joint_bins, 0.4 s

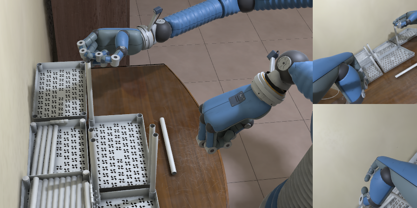R joints 59 42 118 78 -17 2 -6, 957 -194 996, 42 91 0, 91 -42 0, 11, tips 29 49 176, 32 101 179, 11 70 120, -18 65 106. L joints 118 50 73 120 -108 -72 73, 647 220 994, 0 0 -100, -100 0 0, 0, tips 37 -70 129, 32 -76 198, 10 -70 120, -18 -65 106. Torso joints 164. Camera 989 1123 1978, -13 -73 -67, -99 15 4

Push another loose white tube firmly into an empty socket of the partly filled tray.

122 125 134 125 125 125 125 17 128 128 128 128 128 128 128 128 128 128 128 128 128 128 128 128 128 128 128 0 128 128 128 128 128 128 128 128 128 128 128 128 128
